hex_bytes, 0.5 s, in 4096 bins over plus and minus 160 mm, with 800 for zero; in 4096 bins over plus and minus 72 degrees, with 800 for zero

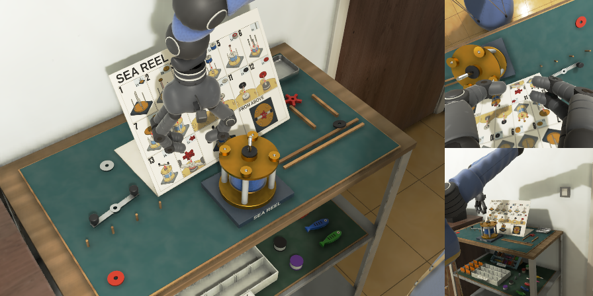R -50 846 831, 2 100 1, -97 2 -22, 43, tips 0 -34 158, 15 32 160, -15 31 160. Base. Camera 1039, 1 72 69, 100 -1 0

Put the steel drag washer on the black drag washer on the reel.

710D6F9028137E9A6BB87800800800800800800800800800800800800
